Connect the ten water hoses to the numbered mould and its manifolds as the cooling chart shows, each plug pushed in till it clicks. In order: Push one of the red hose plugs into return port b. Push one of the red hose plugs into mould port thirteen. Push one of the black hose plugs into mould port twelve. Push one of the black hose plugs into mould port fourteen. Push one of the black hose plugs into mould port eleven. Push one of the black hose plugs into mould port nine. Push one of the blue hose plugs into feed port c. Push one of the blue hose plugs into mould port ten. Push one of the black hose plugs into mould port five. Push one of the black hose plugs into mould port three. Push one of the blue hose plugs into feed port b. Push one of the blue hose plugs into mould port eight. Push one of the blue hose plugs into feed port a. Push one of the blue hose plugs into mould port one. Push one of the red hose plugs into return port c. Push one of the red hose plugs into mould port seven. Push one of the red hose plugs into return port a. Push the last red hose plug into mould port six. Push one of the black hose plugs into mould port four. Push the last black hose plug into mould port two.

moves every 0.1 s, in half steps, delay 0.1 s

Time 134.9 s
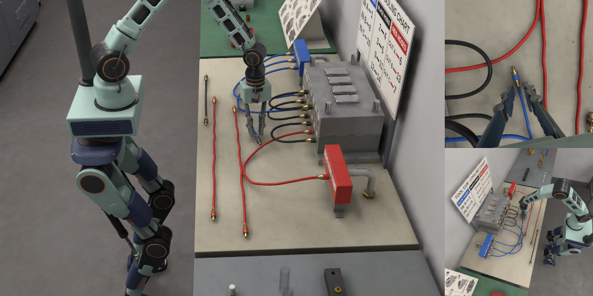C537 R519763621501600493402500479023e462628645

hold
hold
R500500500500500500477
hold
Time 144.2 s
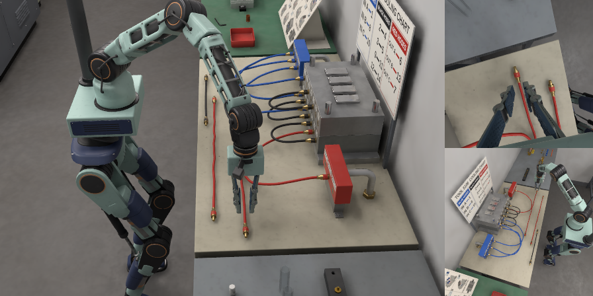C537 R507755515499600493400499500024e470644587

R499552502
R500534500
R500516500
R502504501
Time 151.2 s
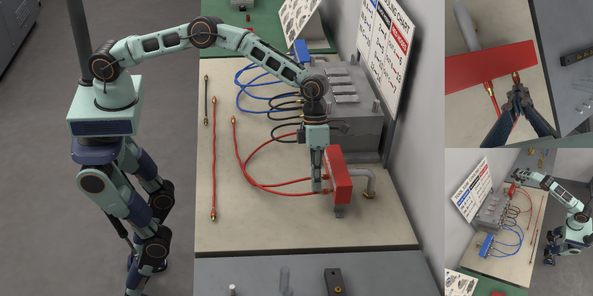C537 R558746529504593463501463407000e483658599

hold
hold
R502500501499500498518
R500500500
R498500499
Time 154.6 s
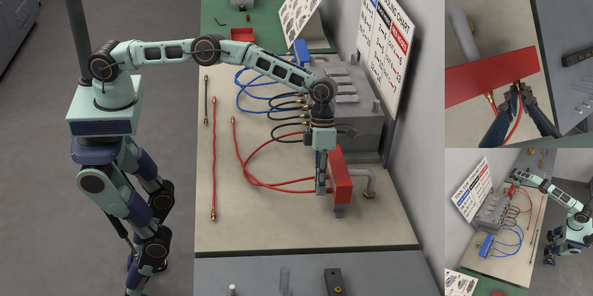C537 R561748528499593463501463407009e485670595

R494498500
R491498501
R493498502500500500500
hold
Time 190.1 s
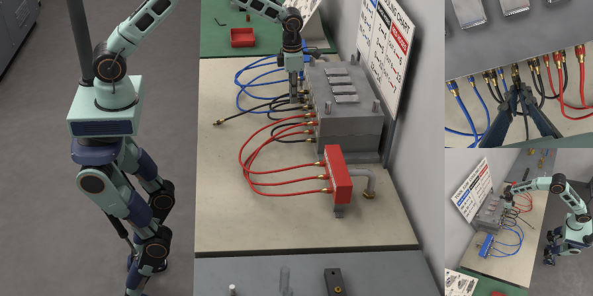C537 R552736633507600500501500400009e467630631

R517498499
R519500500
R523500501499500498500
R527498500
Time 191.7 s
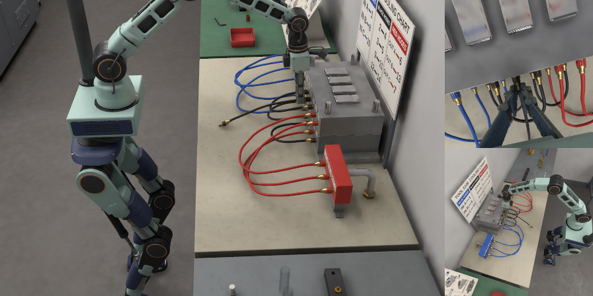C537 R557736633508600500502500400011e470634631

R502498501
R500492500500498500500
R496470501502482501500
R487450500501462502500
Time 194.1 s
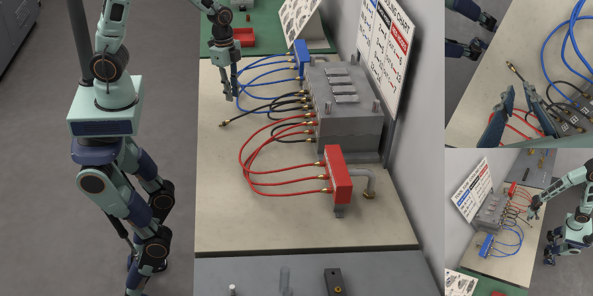C537 R497734637513599491559500580024e429606622

R455508505499448498500
R465506504499460498500
R482502503498478499500
hold
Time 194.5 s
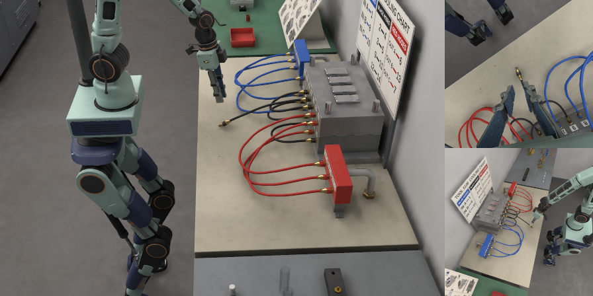C537 R488735638518598495527500596024e417603623

R500500500
hold
R502504499502500501500
R520524498502494501500
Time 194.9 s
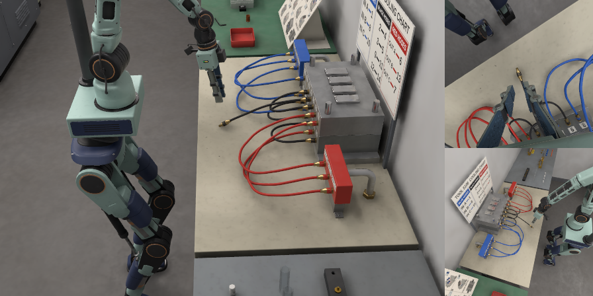C537 R488736638518598495526500596024e418603623

R539548495500486500500
R541566496499486502500
R532572497499488502500
R521566498500492500500
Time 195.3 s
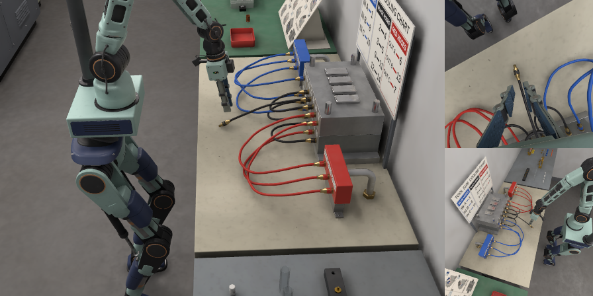C537 R496749637516599497517500599024e436609620

R511556499501496498500
R502544501
R500532500
R500518500
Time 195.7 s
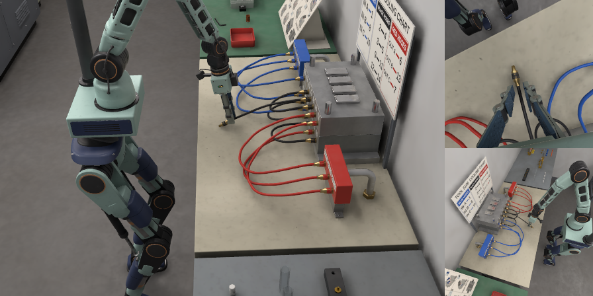C537 R498759637517599498515500599024e446613622

hold
hold
hold
R500500500500500500476
hold
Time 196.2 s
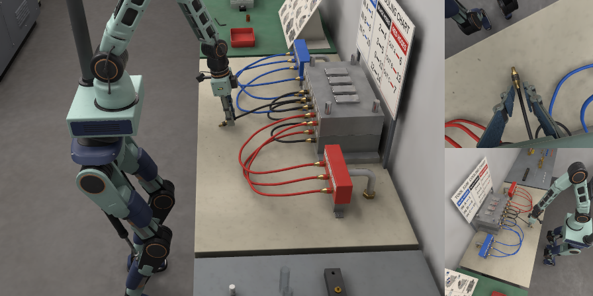C537 R498760637517598498515500599024e447614623

hold
hold
hold
hold
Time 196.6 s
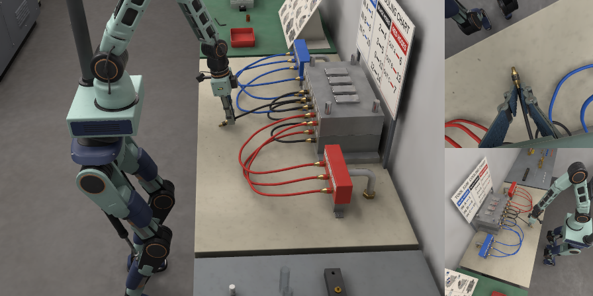C537 R498760637517598498515500599010e447614623

R500494500
R500468500
R501438502499504502500
R509416513500520506500
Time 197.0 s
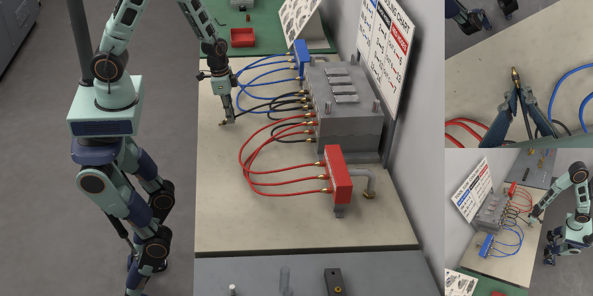C537 R498755637517599497516500599009e441611621

R513412525503536511500
R518434537506548514500
R520460544509556517500
R522476544511560518500
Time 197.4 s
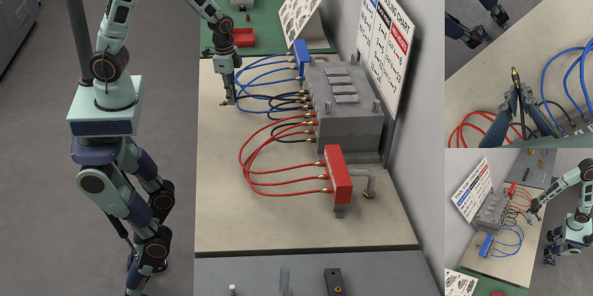C537 R500739643507600496544500590009e437609621

R520480544514560515500e528512511
R519478546515560513500
R519476546515560511500
R520478544518560510500
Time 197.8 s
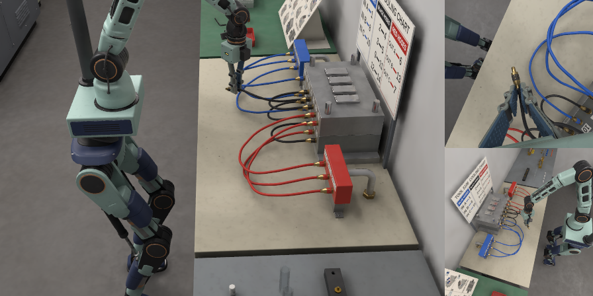C537 R503735652496600504575500566009e442611623

R520478544519560508500
R520478544519560506500
R520478544522560505500
R520478544523560501500
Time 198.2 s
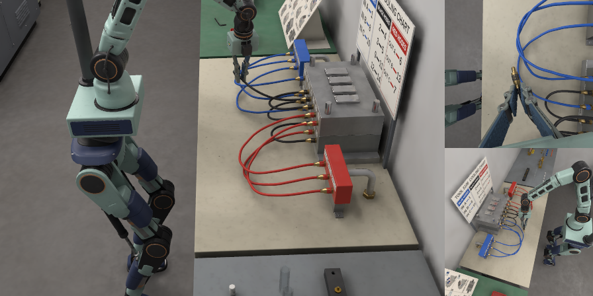C537 R507730662495598520597500525009e443612623

R521478542520560498500
R523480534518560497500
R526486525516560496500
R531494507511562497500
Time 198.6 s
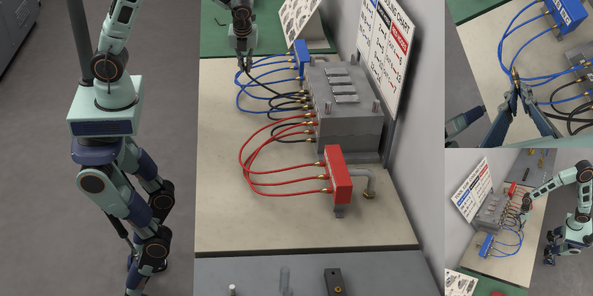C537 R513725671510593535596500474009e438609623

R536500492505564497500
R541506481502564499500
R544510474501562498500
R545510470498562499500
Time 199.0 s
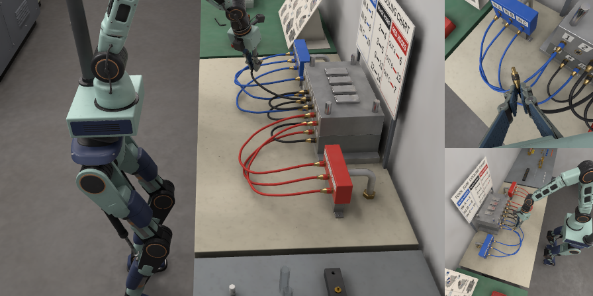C537 R522726669526592530573501432009e437609627

R545510468498564499500
R545510468499564498500
R547512469501562498500
R554524473500558500500
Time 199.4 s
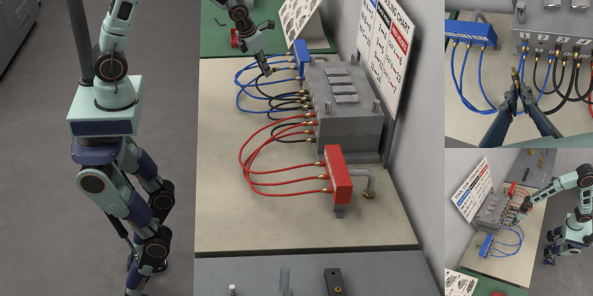C537 R532728662537592514533501406009e439611636

R563534478498552499500
R558538489499534498500
R542534498499514498500
R523522501
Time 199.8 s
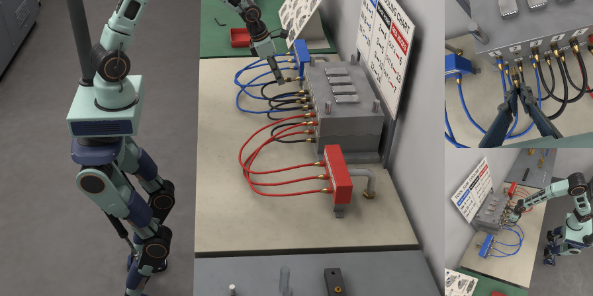C537 R545735659539592501502501400009e449619646

hold
hold
hold
hold
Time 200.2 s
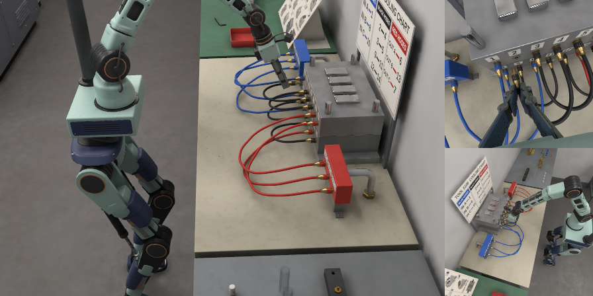C537 R546737659540592501501500400009e450620647

R512502487
R524502478499502498500
R525504480
R519502491
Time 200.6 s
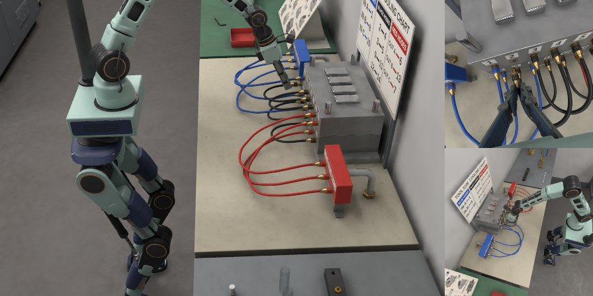C537 R550738656540592500500500400009e452621646

R518500497
R517498499
R519498500
R524498497499500498500
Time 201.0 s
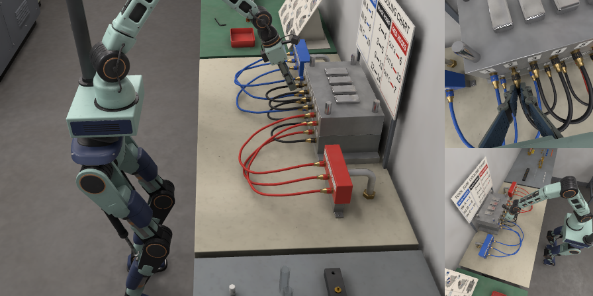C537 R553738656540592500501500400009e455623646

R528498496
R530496497
R539494497500500494500
R541494496500500492500
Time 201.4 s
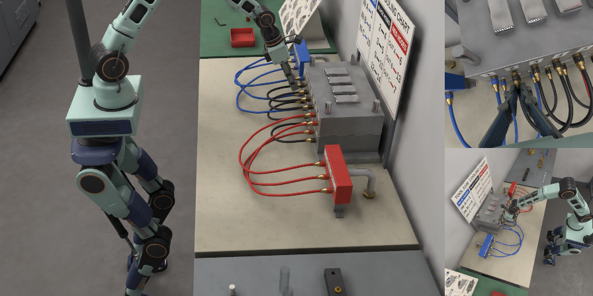C537 R555738656539592500501499400009e457624646

R537494497
R533494495
R516496496500502492500
R499498496502502494500
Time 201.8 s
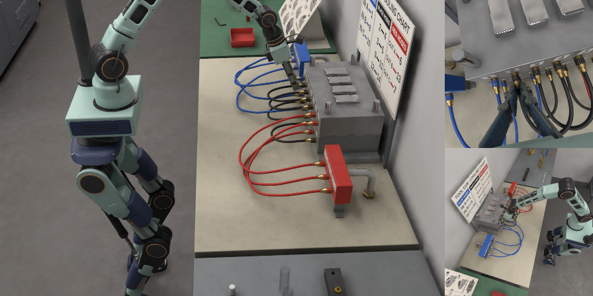C537 R556738656539592500501499400009e457625646

R497498497
hold
R497498495498500499500
hold
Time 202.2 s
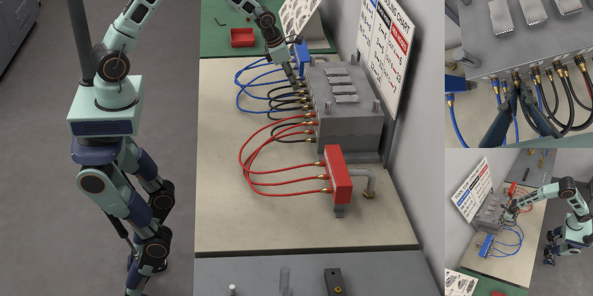C537 R556738656540591501501500400009e456623645

R497500497500500500519
R499498498
R502498501498502499500
R503498503
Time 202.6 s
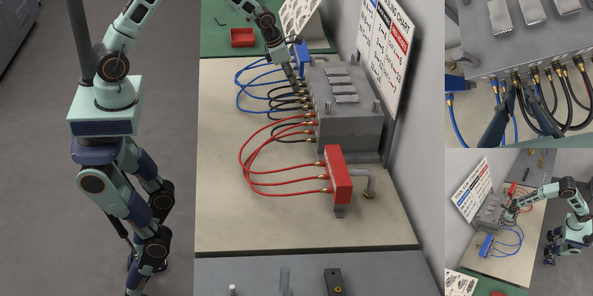C537 R556738656540592500501500400026e456623645

R501494502
R498468499
R494440498
R475420492501500504500
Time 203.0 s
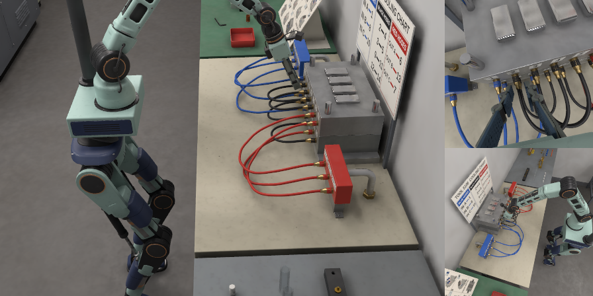C537 R556733656541591500500499400029e454622646

R450416485501500511500
R424432475501500517500
R405452469500500521500
R397464466499500525500
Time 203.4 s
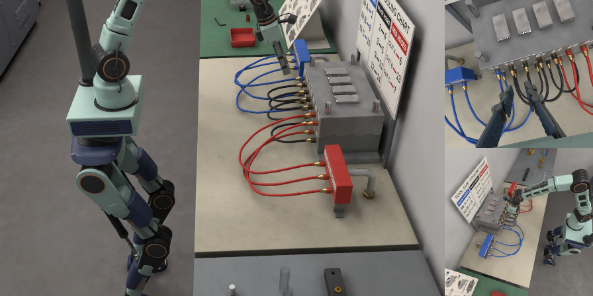C537 R540716651531595500501500400029e440612638

R393466467501500525500
R395468468501500525500
R401472469499500523500
R418478475500502521500
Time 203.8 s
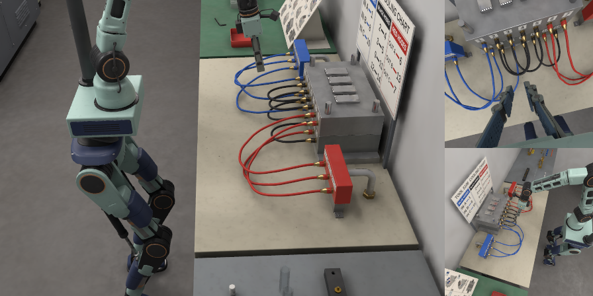C537 R520709644517599500501500400029e430607633

R439482481499502516500
R466492489499500510500
hold
hold
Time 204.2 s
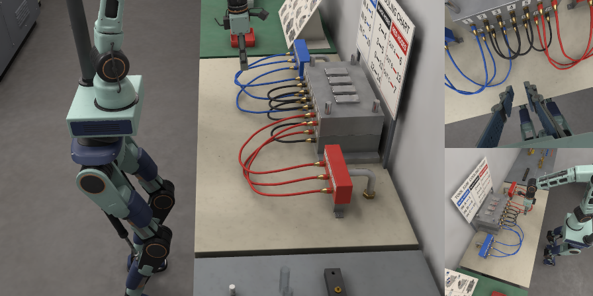C537 R509706641508600500501500400029e422604629

R501500498
hold
R500500500
hold
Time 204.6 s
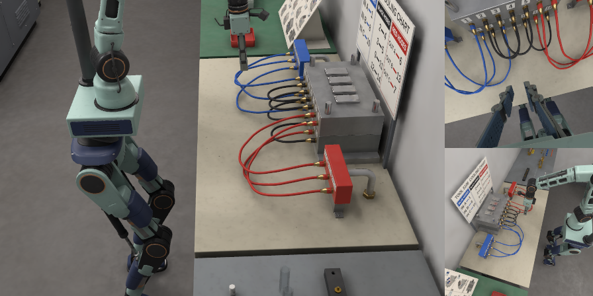C537 R509706641507600500501500400029e423605629

hold
hold
hold
hold
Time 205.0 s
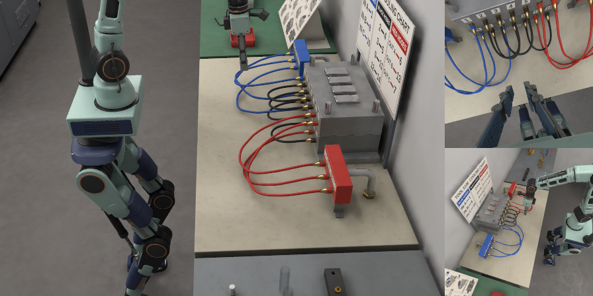C537 R509706641507600500501499400029e423605629

hold
hold
hold
hold
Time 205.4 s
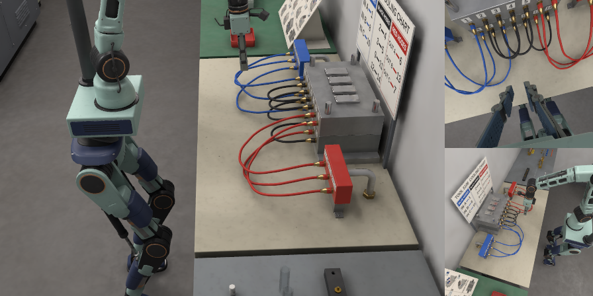C537 R509706641507600500501499400029e423605629

done
